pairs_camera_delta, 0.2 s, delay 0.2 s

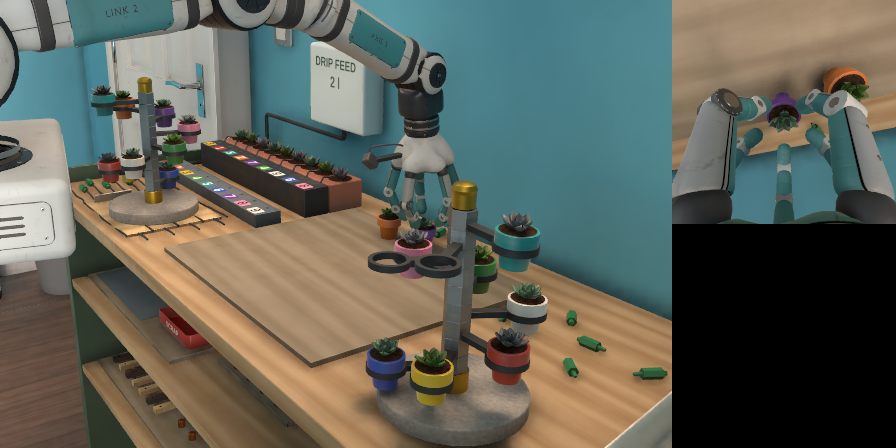R 157 -19 1362, 8 91 41, 55 -38 74, 54, tips 0 -35 147, 33 -11 147, 21 28 147, -20 28 147, -33 -11 147. Camera 504, 0 -94 -33

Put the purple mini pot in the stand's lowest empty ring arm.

position x=+0 y=+23 z=+8 grip=-1 thumb thumb_x=+0 thumb_y=+0 thumb_z=+0 index index_x=+0 index_y=-1 index_z=+0 middle middle_x=+0 middle_y=+0 middle_z=+0 ring ring_x=+0 ring_y=+0 ring_z=+0 little little_x=+0 little_y=+0 little_z=+0
